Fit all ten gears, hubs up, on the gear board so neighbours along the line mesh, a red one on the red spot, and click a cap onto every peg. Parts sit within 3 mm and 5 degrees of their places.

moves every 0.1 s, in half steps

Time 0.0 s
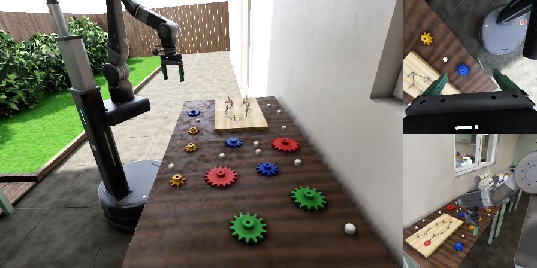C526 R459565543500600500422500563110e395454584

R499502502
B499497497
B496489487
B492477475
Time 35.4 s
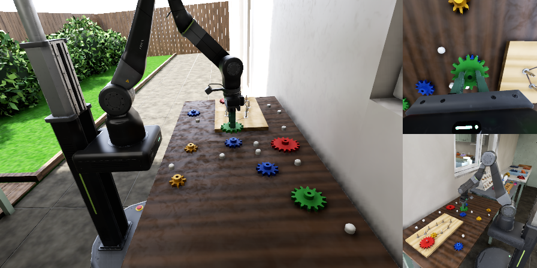C526 R524595461500600500495500600026e469465468

R504502630502486500500
R504502630502484500500
R502500630502484500500
R502500630502484498500
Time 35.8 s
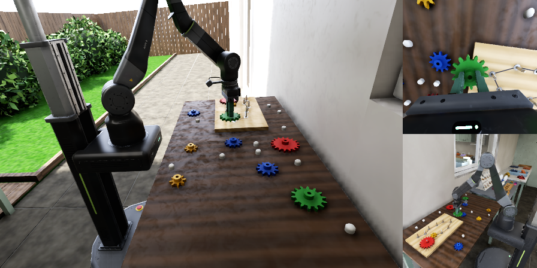C526 R525595488499600500483500599026e468466481

R504502630502484498500
R504502630502486500500
R504502630500486500500
R504500630500484500500
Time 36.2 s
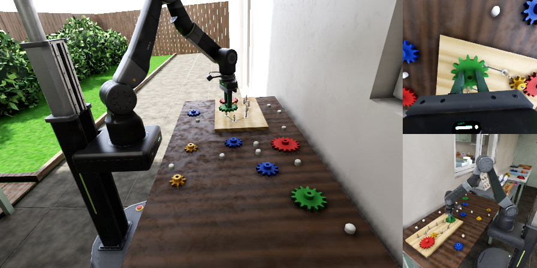C526 R526596516500600500472500596026e467470495

R504502630502484500500
R504504622502486500500
R502510589502488500500
R501516553
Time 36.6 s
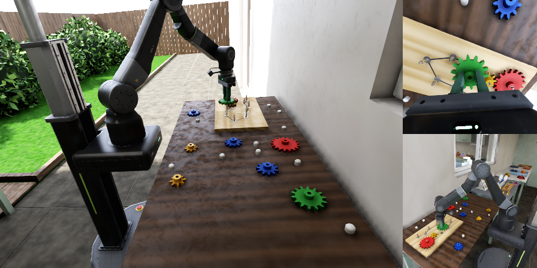C526 R527597541500600499462500593026e467477508

R499512522502498498500
hold
R498500498
hold
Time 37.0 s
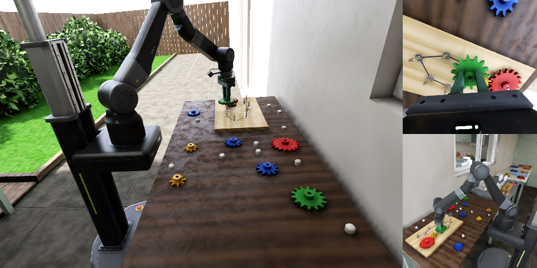C526 R527598544500600500461500592026e468478509

hold
hold
R499500496
hold
R499500496
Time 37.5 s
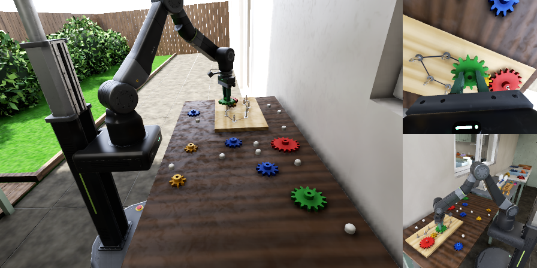C526 R527598544500600500461500592026e468478509

hold
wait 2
R498508498
R498516498498500502500
R498526498
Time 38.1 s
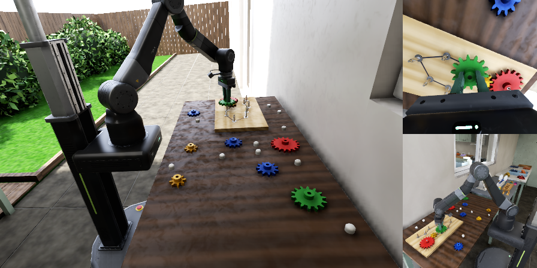C526 R527600544500600500461500592026e468479510

R498530500
R498532498
R498530498
R498524498
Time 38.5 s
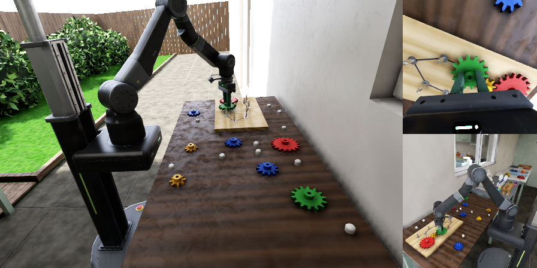C526 R527606544499600499461500592026e471483512

R498518498
R498512500
R498508500
hold
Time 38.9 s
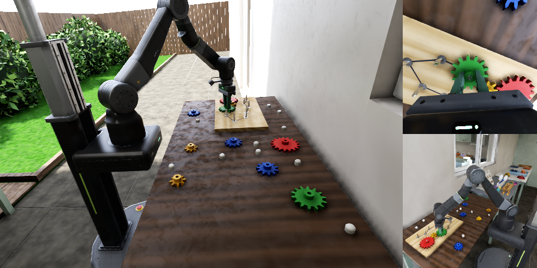C526 R527609544499600499461500592026e472484513

hold
R498502498500500500518
hold
hold
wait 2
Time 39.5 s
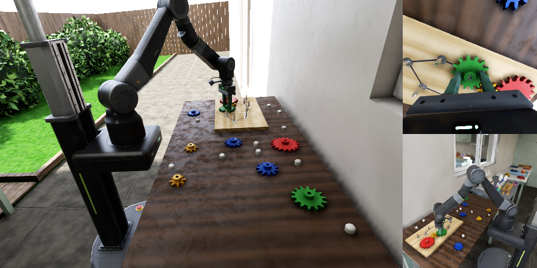C526 R527609544499600499461500592044e472484513

hold
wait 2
R498480498
R498456488500502500500
R498448455500508498500
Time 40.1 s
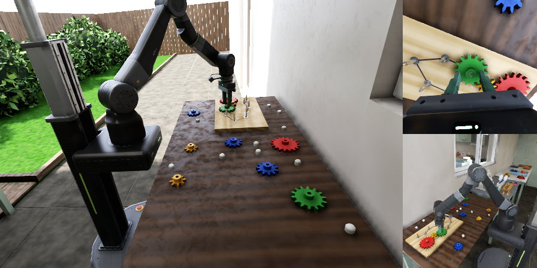C526 R527605543499600499462500592044e470482511

R497456419500514500500
R498474397502516500500
R497490391500516500500
R497498389500516500500
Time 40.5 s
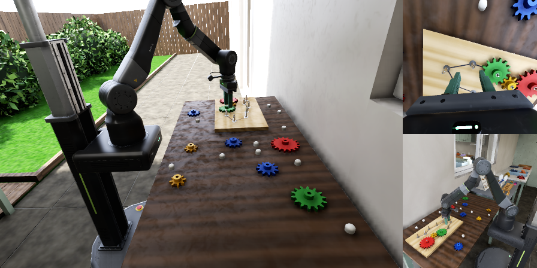C526 R527598520500600500474500596044e468473499

R497500389500514500500
R497500389500514500500
R497502389498516500500
R497502389498516500500
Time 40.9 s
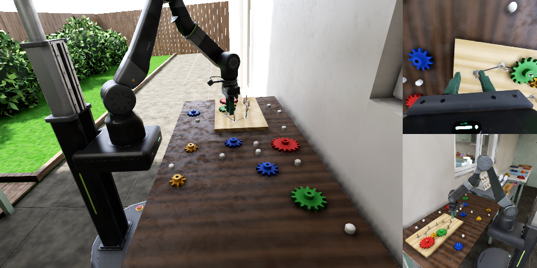C526 R526598496499600500485500599044e469469487

R497502389498514500500
R497504389500514500500
R497510389500516500500
R497520391498516500500
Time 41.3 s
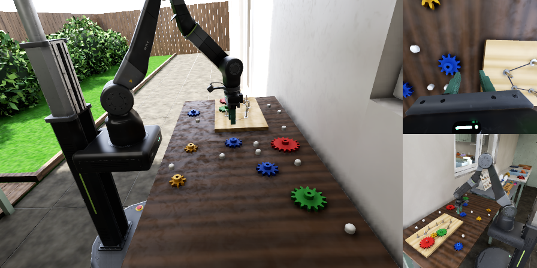C526 R526600473500600501496499600044e472467475

R498526399498514498500
R498534429498512500500
R497534461500508500500
R500522486
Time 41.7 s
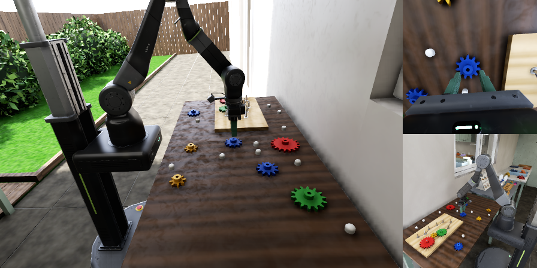C526 R526606459500600501504499600044e477470468

hold
R498502500
hold
R498506500
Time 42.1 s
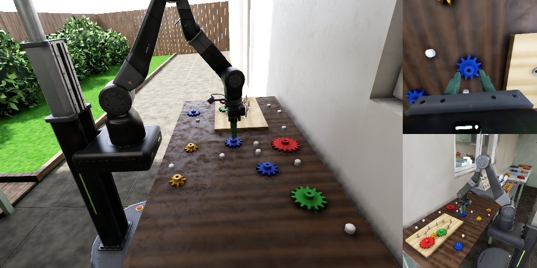C526 R526607459500600501504499600044e478471468

R497526495
R495546493
R497544495
R498526498
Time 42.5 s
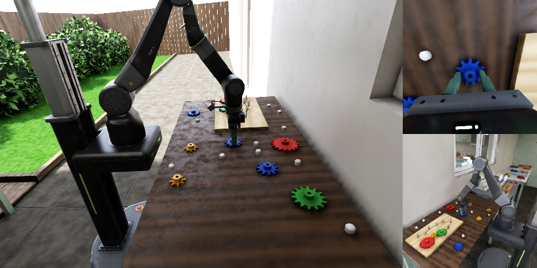C526 R526614458500600501504500600044e483475468

R498512500
hold
hold
R498500500498500500460
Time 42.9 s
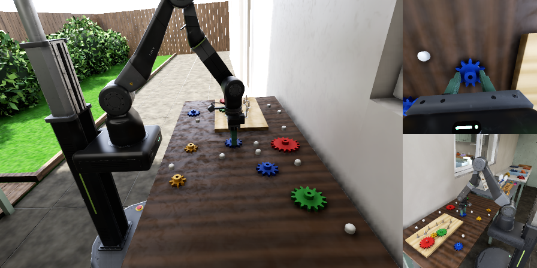C526 R525615458500600500504500600044e484476468

R498500500500500500460
R498502500500500500460
hold
hold
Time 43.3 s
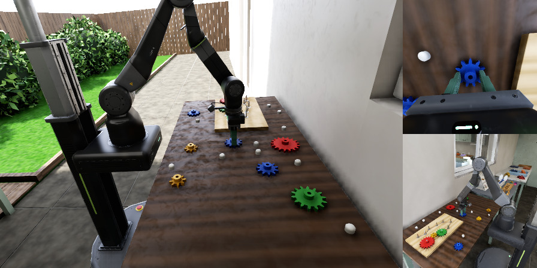C526 R525615458500600500504500600044e484476469

hold
hold
R498500500500500500473
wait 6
R498502500
hold
hold
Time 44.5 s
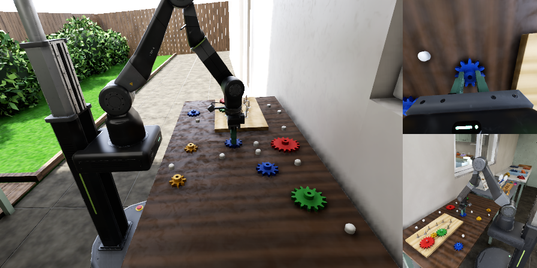C526 R525615458500600500504500600026e484476469

R498480502
R497456506500496500500
R496434526500488500500
R497428552500480500500
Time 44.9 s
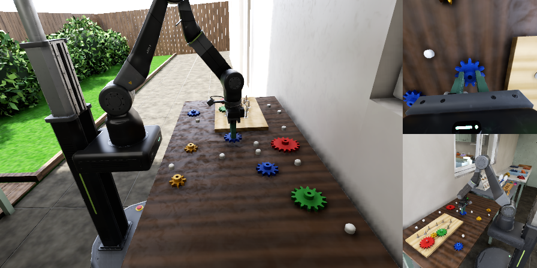C526 R525606461500600500500500600026e477470469

R498440576500478500500
R497460593500478500500
R498476601502478500500
R498486603502478500500
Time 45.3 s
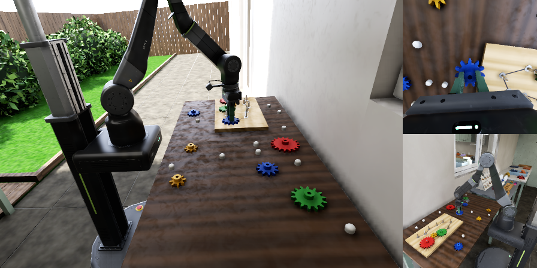C526 R525596479500600500483500599026e469466477

R496496602502478500500
R496500604500478500500
R496500604500480500500
R498500605502480500500
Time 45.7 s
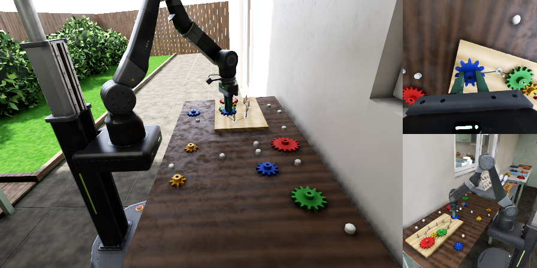C526 R525595502500600499468501595026e467468488

R498502605502478500500
R497506598502478500500
R496512574502484500500
R498516546502490500500
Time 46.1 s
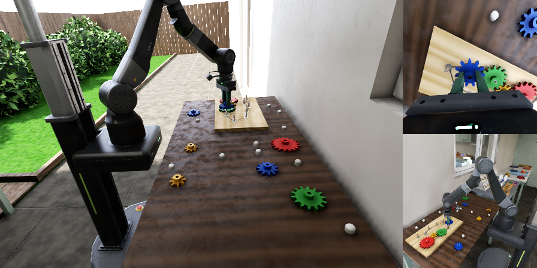C526 R524597523499600500454500589026e466472498

R497512520
R497504504500498498500
R498500498
hold
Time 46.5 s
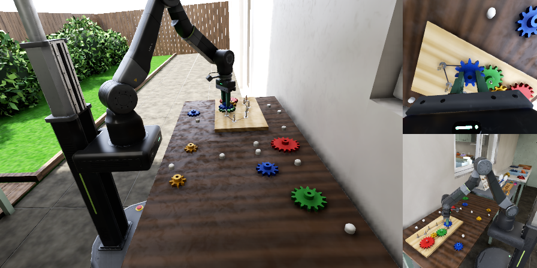C526 R524598525500600500452500588026e467473500

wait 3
R498500498
hold
hold
R498508498
R498516498
R498524498
